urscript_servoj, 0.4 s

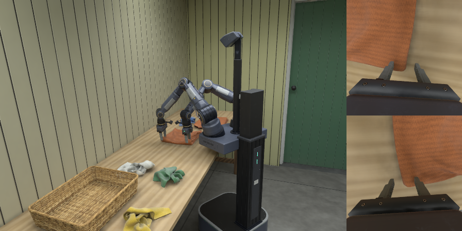R joints -41 78 28 83 -56 61 66, 301 204 854, 7 -12 -99, 52 -84 14, 55. L joints -17 62 -60 95 -121 -47 -30, 491 324 853, 8 -12 -99, -52 84 -14, 57. Torso joints 571. Base. Camera -1223 1347 1612, 80 -53 -28, -56 -82 -5
servoj([-0.7237, 1.3651, 0.4856, 1.4475, -0.9855, 1.0603, 1.1555]) # right
rq_move(126) # right
servoj([-0.2979, 1.0874, -1.0449, 1.6586, -2.1191, -0.8238, -0.5275]) # left
rq_move(124) # left
set_torso([0.571])
set_base([0.000, 0.000, 0.0000])

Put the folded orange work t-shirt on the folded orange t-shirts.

servoj([-0.7221, 1.4083, 0.4577, 1.4372, -1.0064, 1.0198, 1.1625]) # right
servoj([-0.2725, 1.1298, -1.0089, 1.6488, -2.0894, -0.7881, -0.5410]) # left
